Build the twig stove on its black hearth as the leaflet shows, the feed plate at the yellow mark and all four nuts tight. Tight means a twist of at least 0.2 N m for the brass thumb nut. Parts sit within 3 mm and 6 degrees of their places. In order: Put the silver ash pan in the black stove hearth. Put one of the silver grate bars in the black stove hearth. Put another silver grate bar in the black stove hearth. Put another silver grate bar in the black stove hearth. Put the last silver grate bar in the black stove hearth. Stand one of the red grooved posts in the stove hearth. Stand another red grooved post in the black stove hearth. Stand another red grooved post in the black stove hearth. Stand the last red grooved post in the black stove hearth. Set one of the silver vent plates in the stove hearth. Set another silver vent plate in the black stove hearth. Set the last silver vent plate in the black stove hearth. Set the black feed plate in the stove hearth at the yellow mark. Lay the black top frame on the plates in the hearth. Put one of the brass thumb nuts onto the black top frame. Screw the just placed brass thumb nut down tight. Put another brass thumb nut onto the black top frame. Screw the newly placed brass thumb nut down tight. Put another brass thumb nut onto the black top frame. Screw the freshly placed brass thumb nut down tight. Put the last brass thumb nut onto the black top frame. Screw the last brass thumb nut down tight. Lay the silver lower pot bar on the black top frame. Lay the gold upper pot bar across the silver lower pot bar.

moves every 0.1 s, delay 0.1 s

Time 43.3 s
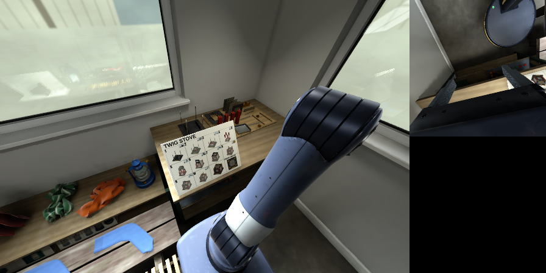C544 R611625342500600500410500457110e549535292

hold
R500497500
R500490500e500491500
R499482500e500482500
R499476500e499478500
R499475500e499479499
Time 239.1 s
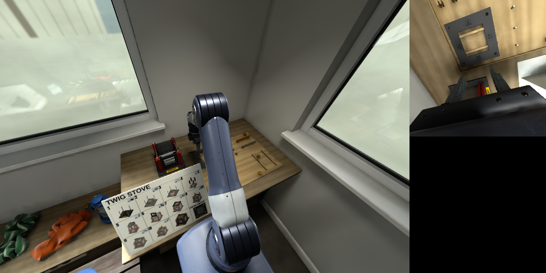C544 R491670400500600500543500410058e507557336

R536532513
R526539509
R516541505
R508533502
R503522501
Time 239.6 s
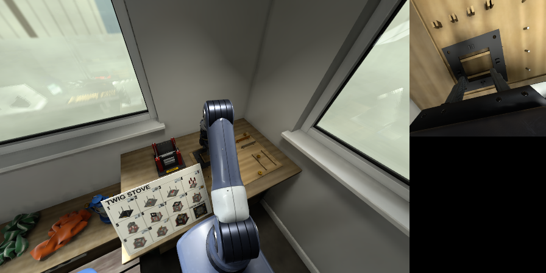C544 R504690404500600499543499410058e512569346

R501509500
R500502499
R500499499500499500500
hold
hold
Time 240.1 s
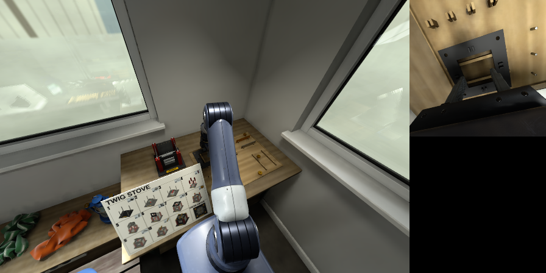C544 R504692405500600499544499410058e512571347

hold
hold
hold
R500500498
hold
R500499499
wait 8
R500505499
R500511498
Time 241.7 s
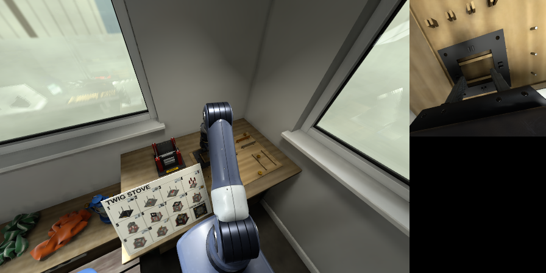C544 R504693405500600500544499410058e512572348

R500517498
R500519498
R500517498
R500513499501500500526
R500507499
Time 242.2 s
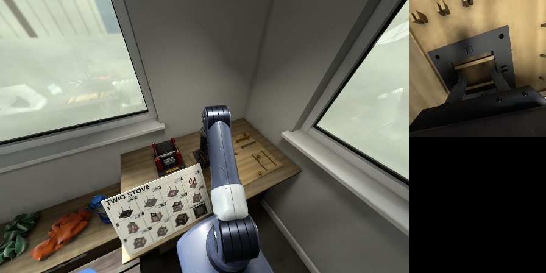C544 R503702404500600499544499410058e511577351

R501502499500500500500
hold
hold
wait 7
R501499500
R501492499
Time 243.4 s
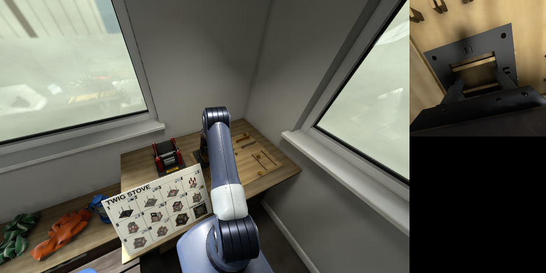C544 R504703404500600500544500410072e511578351

R501482499
R500465500
R498452499
R493446499
R487448497
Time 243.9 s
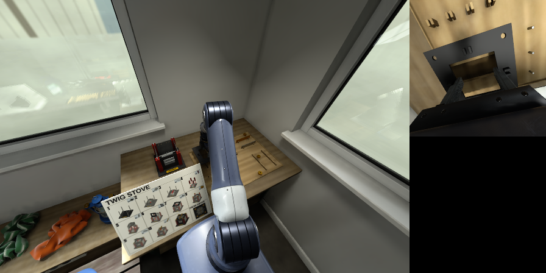C544 R502685404500600500544500410072e511566344

R477452496
R468457495
R460467495
R454475494
R449481493500501500500
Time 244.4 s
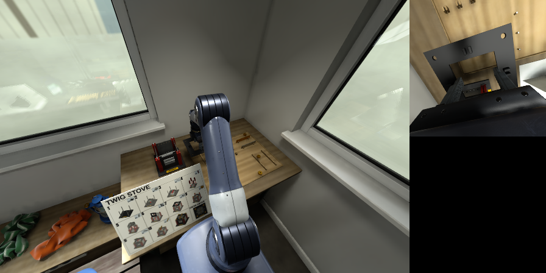C544 R484666401501600500544499410072e503557335

R450484493
R449485493
R450485493
R450486493
R450486493
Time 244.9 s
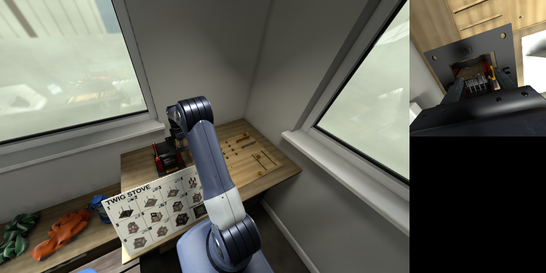C544 R456659398501600499543499410072e491560332

R451487493500501501500
R452489493
R458504494
R467518496
R481522497
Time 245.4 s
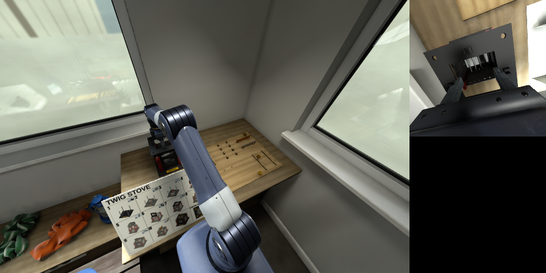C544 R431660395501600499542499409072e478568332

R494516499
R501506500
hold
R502497499
hold
